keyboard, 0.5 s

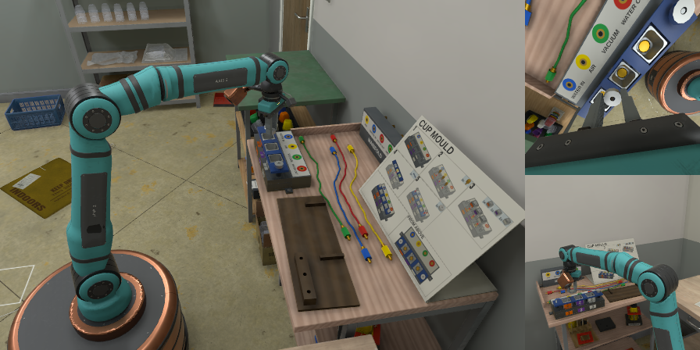R 31 677 1145, 0 100 0, -50 0 -87, 28. Camera 1671, 0 61 79, 100 0 0

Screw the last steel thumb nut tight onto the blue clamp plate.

> a14 f13 w63 q17 x28
